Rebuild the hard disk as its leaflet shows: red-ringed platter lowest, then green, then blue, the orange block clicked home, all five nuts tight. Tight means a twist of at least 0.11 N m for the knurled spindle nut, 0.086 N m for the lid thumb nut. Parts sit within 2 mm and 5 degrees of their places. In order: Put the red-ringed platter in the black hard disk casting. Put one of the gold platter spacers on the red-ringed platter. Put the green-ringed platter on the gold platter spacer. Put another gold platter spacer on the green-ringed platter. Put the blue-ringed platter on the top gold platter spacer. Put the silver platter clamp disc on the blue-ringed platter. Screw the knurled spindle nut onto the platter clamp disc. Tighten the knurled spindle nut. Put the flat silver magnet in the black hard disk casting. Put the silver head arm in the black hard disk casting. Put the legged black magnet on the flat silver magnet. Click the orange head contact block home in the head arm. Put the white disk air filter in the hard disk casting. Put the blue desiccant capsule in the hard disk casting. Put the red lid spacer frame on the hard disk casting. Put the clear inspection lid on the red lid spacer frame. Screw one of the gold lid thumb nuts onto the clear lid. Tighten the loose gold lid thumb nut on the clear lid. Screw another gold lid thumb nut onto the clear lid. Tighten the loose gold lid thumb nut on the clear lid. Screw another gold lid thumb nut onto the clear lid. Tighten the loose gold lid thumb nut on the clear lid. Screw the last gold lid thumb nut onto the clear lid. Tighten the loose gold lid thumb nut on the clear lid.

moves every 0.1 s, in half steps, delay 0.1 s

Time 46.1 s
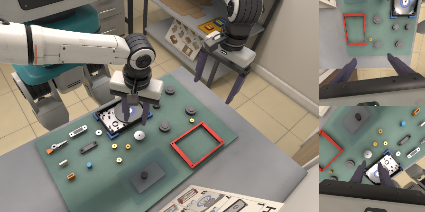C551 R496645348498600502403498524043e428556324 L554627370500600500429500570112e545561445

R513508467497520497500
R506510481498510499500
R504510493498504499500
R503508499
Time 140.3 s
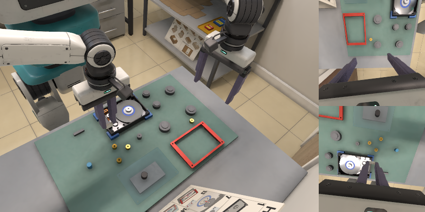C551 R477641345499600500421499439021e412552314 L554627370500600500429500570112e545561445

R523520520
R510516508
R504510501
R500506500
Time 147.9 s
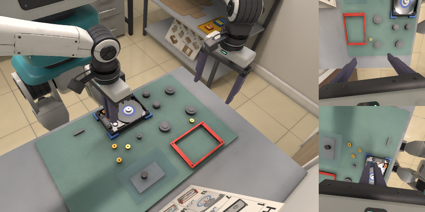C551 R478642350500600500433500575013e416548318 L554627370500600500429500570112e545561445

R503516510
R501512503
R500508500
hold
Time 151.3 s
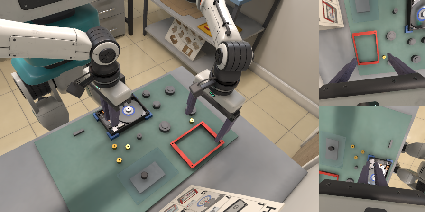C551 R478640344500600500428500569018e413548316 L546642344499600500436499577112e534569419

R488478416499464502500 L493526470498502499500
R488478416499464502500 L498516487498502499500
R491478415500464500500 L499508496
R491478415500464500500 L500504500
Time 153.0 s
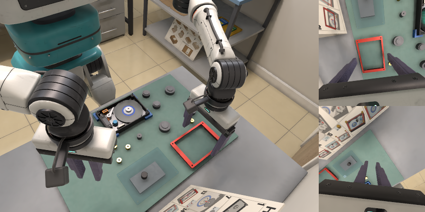C551 R473628300500600500401500512029e399551309 L545648338500600499438500578112e529573411

L501528498e495508496
L501522498e497510497
L498516499
L500508500
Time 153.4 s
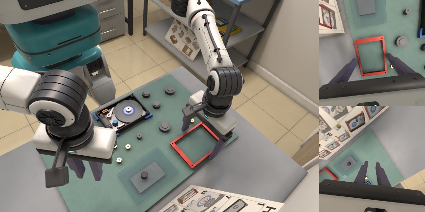C551 R473628300500600500401500512029e399551309 L545653338500600500438500578112e527575410

hold
L500502500
L500500500500500500477
hold
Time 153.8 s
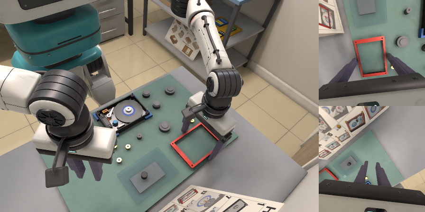C551 R473628300500600500401500512029e399551309 L545654338500600499438500578112e527576410

hold
hold
hold
L500496500
L497486501
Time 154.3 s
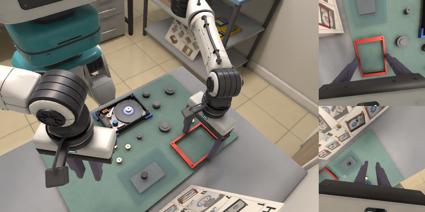C551 R473628300500600500401500512029e399551309 L545654338500600500438500578101e527576410

L488462504
R500500500 L475444511
L448454523
L421478534
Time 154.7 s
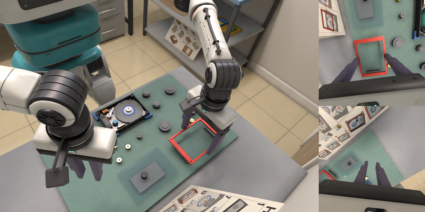C551 R473628300500600500401500512029e399551309 L542647339500600499438501578101e530572413

Re500502500 L411492539e523482533
L409494539
L409496539
L407496538
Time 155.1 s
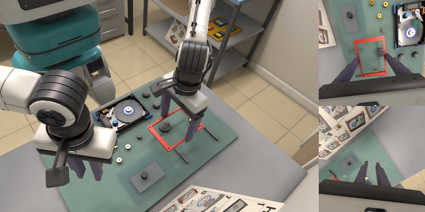C551 R473628300500600500401500512029e399552309 L524643346501600499438501578101e535568421

L407496536
L409496537e497486497
L409496537
L409498537
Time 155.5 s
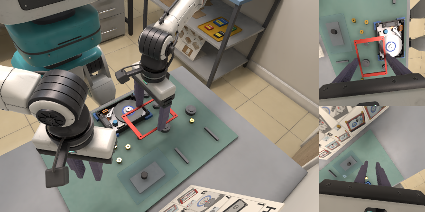C551 R473628300500600500401500512029e399552310 L503642354500600499438501578101e536566422

L421502532
L436506527
L461510516
L481512506
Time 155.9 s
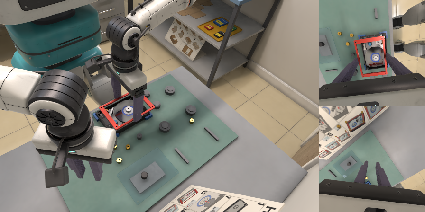C551 R473628300500600500401500512029e399552310 L486643361500600499438501578101e534565419

L493510502
L497506501
hold
hold
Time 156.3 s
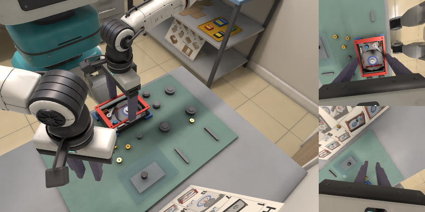C551 R473628300500600500401500512029e399552310 L484645362500600500438500579101e533567418

hold
hold
hold
L503500499
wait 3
L498506499
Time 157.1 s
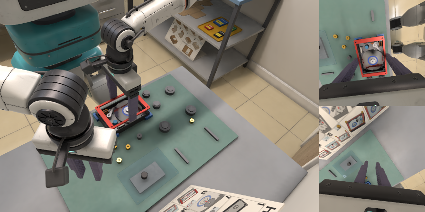C551 R473628300500600500401500512029e399552310 L484645362500600500438500578101e533567418

L498510499
L500514500
L500516500
L500516500
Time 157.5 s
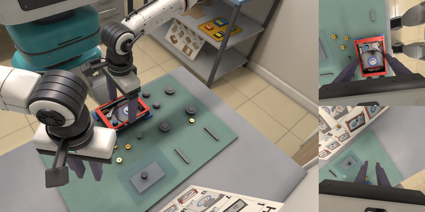C551 R473628300500600500401500512029e399552310 L484648362500600500438500579101e533568418

L500514500
L500510500
L500506500
hold
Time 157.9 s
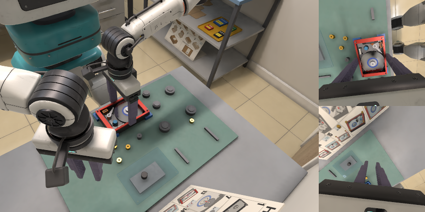C551 R473628300500600500401500512029e399552310 L484650362500600500438500579101e533570417

hold
L500500500500500500510
L500500500500500500505
hold
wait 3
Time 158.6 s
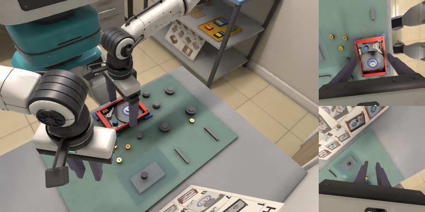C551 R473628300500600500401500512029e399552310 L484650362500600500438500579106e533570417

hold
L500494500
L504484499
L523464499500492500500
R504502501500498500500 L547448499500482500460e518466529
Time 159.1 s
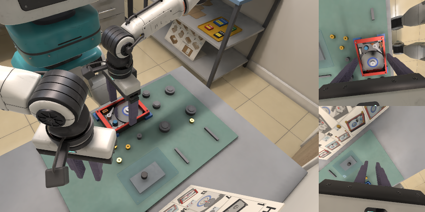C551 R473628300500600500401500512029e399552310 L484649362500600500438500578106e533569418

R519510506500492500500 L571456497500472500460
R537520510500482500500 L588472496500466500460
R556532517500472500500 L594480496500462500500
R571540522500466500500 L594480496500462500460
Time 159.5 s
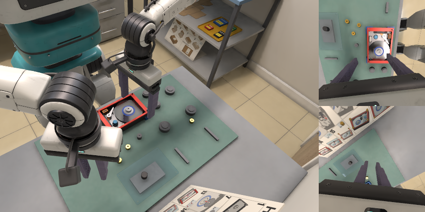C551 R477630301500600500400500505029e403553310 L498640362500600499424500565103e538564426

R576544524500464500500 L594478496500464500460
R576542524498464499500 L595478494501464498460
R571538522499466497500 L592480495501464498460
R561534519499470497500 L592480495500462500460e505488516
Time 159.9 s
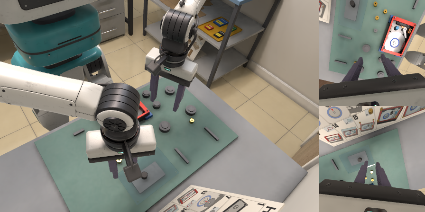C551 R495640307499600500403499475029e423563319 L522635361500600500407500538056e542563434

R542524512498478499500 L592478495500462500479
R525514506500488500500 L592480495501464498500
R514506503501494498500 L586480495501468498500
R508504503 L575482496499472497500
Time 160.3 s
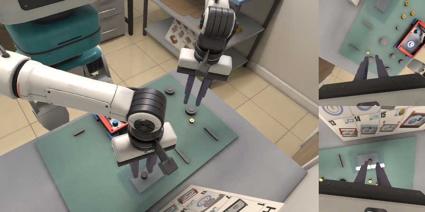C551 R502644309499600500407499462029e430566324 L540631360499600500401499514024e542561435

L552488496499480497500
L530494498501488498500
L515498499500494500500
L507500498500496500500
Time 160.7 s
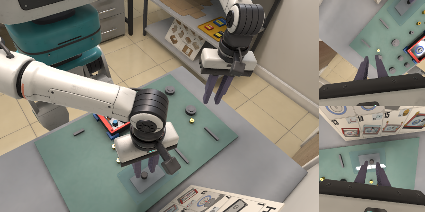C551 R503645310500600500408500461029e430567324 L552628359499600500400499497024e541561434

L504500499
hold
hold
hold
R500512500500498500500
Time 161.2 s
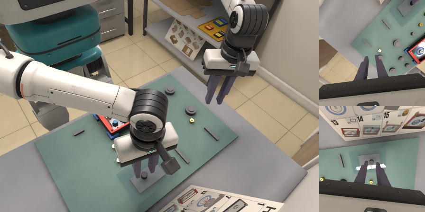C551 R503645309500600500408500461029e430567324 L553628359499600500400499496024e541561434

R503524499
R502530501
R502528501
R500520500
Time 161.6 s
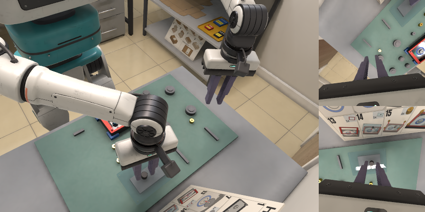C551 R504649309500600500408500460029e431569325 L553628359499600500400499496024e541561434

R500514500
hold
R500504500
R500502500500500500472
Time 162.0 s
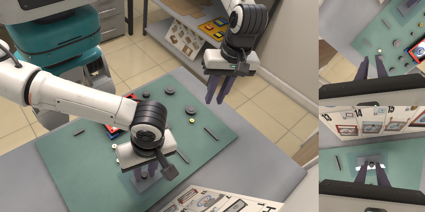C551 R504653310500600500408500460029e431571325 L553628359499600500400499496024e541561434

hold
hold
hold
R500498500
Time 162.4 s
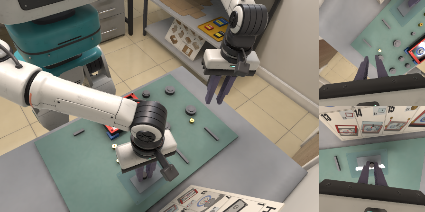C551 R504653309500600500408500461016e431571325 L553628359499600500400499496024e541561434

R500494500
R499484502
R493462515
R485444531
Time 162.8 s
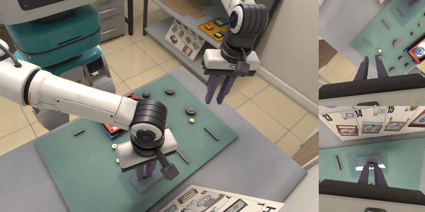C551 R503651310500600500408500460016e431570325 L553628359499600500400499496024e541561434

R474456557e469450479
R467480580
R462492588
R461494590
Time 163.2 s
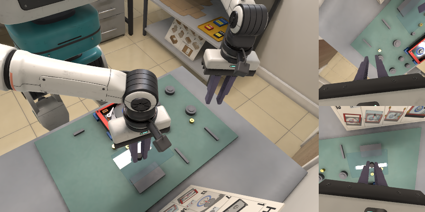C551 R497643324500600500408500460016e423559319 L553628359499600500400499496024e541561434

R461496590
R461494590
R461494590
R462496588
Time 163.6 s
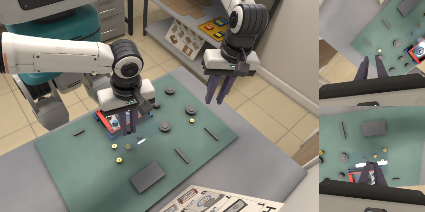C551 R490642341500600500408500460016e420556318 L553628359499600500400499496024e541561434

R467502578
R475506561e511488510
R485510539
R492512518
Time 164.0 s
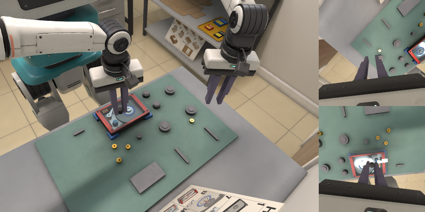C551 R482642358500600500408500461016e421552319 L553628359499600500400499496024e541561434

R496510505500502500500
R499506502
hold
hold
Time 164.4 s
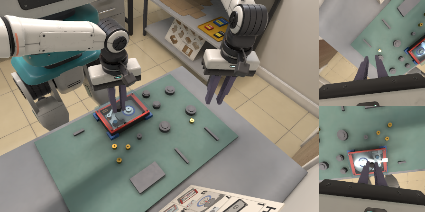C551 R481644360500600500408500461016e422553320 L553628359499600500400499496024e541561434

hold
R500504500
R501510498500498500500
R501514498
R500516500
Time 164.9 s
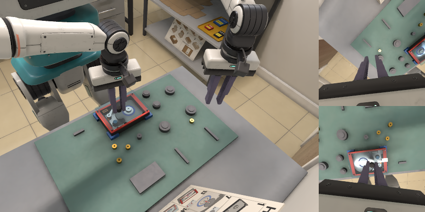C551 R481645360500600500408500461016e422554320 L553628359499600500400499496024e541561434

R500514500
R500508500
hold
hold
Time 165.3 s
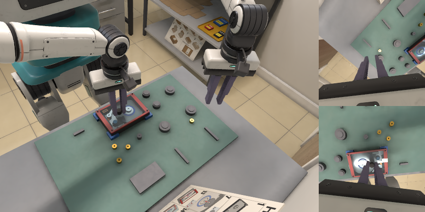C551 R481648360500600500408500460016e423555320 L553628359499600500400499496024e541561434

R500500500500500500510
R500500500500500500506
hold
hold
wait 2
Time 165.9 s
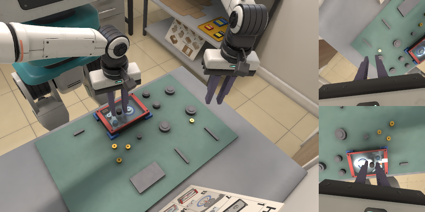C551 R481648360500600500408500461022e423555320 L553628359499600500400499496024e541561434

R500498500
R500488500
R499474496500498500500
R499464477500488500500
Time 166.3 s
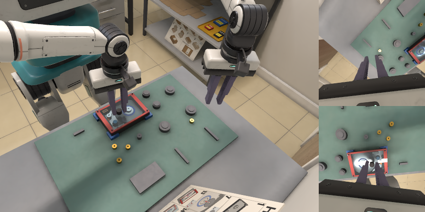C551 R481646360500600500408500460022e423555320 L553628359499600500400499496024e541561434

R498464457500476500503
R497482442500468500500
R498502432500464500500
R497512429499464502500 L500500500
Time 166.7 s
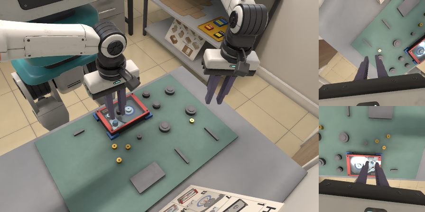C551 R481640350501600500418501443022e417553317 L553628359499600500400499496024e541561434

R498512432499464502500
R498518438500466500500
R496524448500470500500
R498524468498482499500
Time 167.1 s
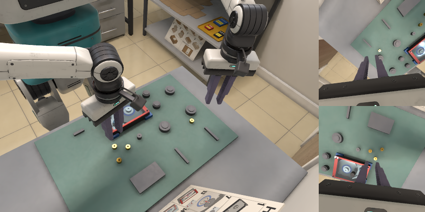C551 R480644335500600501435500424025e412557313 L553628359499600500400499496024e541561434

R501522485498492499500
R501514496
R500508500
hold
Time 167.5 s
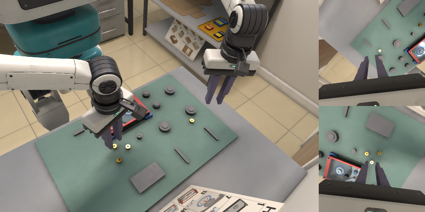C551 R480648332500600500440500420025e411560312 L553628359499600500400499496024e541561434

hold
hold
R500512500
R500524500
R500530500
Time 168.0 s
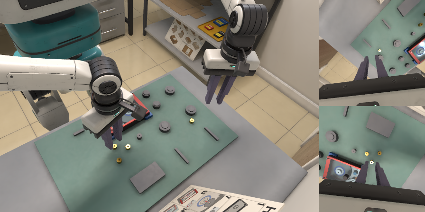C551 R480649332500600500440500420025e411561312 L553628359499600500400499496024e541561434

R502526501
R500520500
R500512500
R501506498
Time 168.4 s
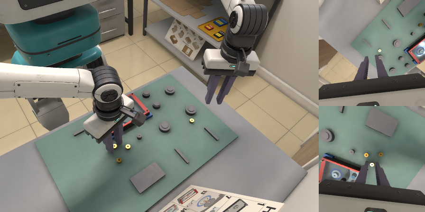C551 R480655332500600500440500420025e412564312 L553628359499600500400499496024e541561434

R500504500
hold
hold
R500500500500500500475
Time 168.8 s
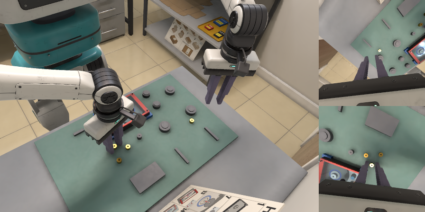C551 R480656332500600500440500420025e412564312 L553628359499600500400499496024e541561434

hold
hold
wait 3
R500498500
R500490500e501486503
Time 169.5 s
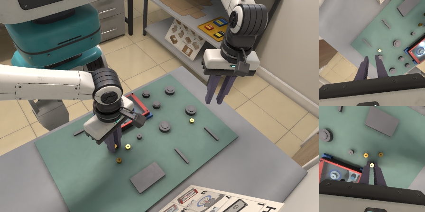C551 R480656332500600500440500420013e412564312 L553628359499600500400499496024e541561434

R500478500
R500464500
R499452502500498500500
R499450516500488500500
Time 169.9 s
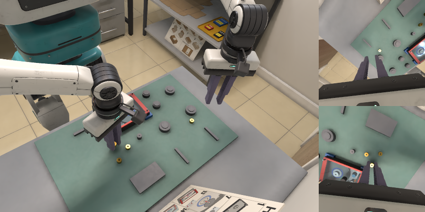C551 R480651332500600500440500420013e412561312 L553628359499600500400499496024e541561434

R499452534500476500500
R497472539499470502500
R498492537502470501500
R497508527502480501500
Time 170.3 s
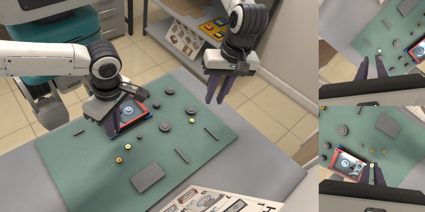C551 R480642338500600499453500412013e411556313 L553628359499600500400499496024e541561434

R499512516500490500500
R500510506500494500500
R501508503
hold
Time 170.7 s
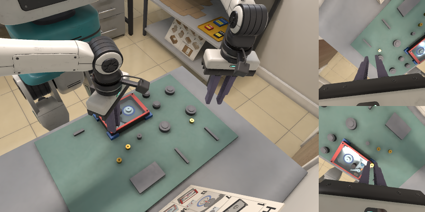C551 R480644342500600500463500407013e413557314 L553628359499600500400499496024e541561434

hold
hold
R493500502
R488502504
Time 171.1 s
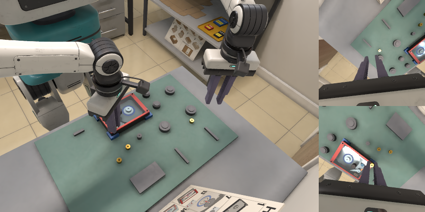C551 R480644342500600500463500407013e413558314 L553628359499600500400499496024e541561434

R488502504
hold
R497504501
R498508499
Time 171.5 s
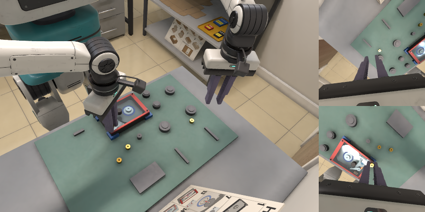C551 R478645343500600500463500407013e412557313 L553628359499600500400499496024e541561434

R500512500
R500514500
R500510500
R500506500
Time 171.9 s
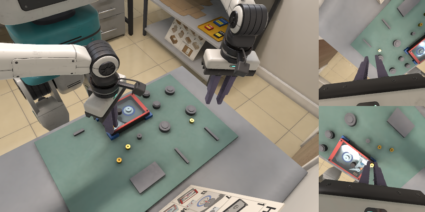C551 R477647343500600500463500407013e412559313 L553628359499600500400499496024e541561434

hold
R500502500
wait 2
R500502500500544500500
R500502500500588500500e503488503
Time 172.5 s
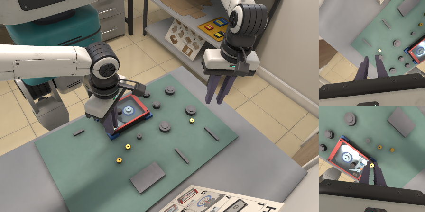C551 R477648343500600500463500407013e412559313 L553628359499600500400499496024e541561434

R500502500500604500500
R500502500500606500500
R500502500500606500500
R500502500500606500500
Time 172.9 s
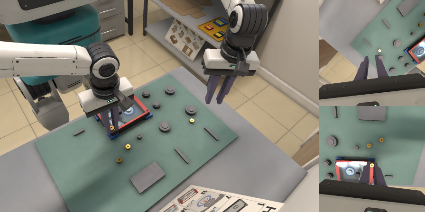C551 R478648343500600500411500455013e412557313 L553628359499600500400499496024e541561434

R500502500500604500500e506484506
R500502500500604500500
R500502500500604500500 L500500500
R498502499500604500500
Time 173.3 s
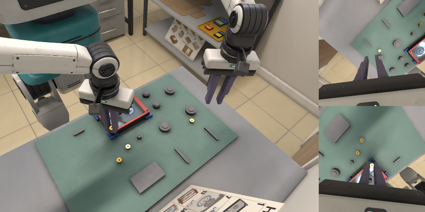C551 R478648343500600500406500533013e413554314 L553628359499600500400499496024e541561434

R498502499500606500500
R498502499500606500500e506482508
R500502500500604500500
R500502500500604500500
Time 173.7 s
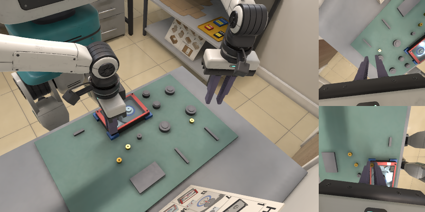C551 R478648343500600500458500591013e414552315 L553628359499600500400499496024e541561434

R498502499500604500500
R498502499502606501500
R498502499502606501500
R500500500499604502500e509480511
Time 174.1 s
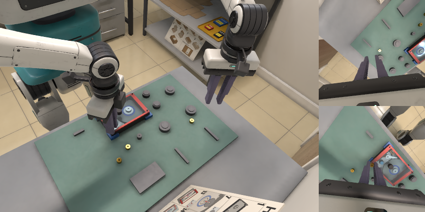C551 R478648343500600500535500594013e414549317 L553628359499600500400499496024e541561434

R500500500499604502500
R500500500500604500500
R500500500500604500500
R500500500500604500500e509476516
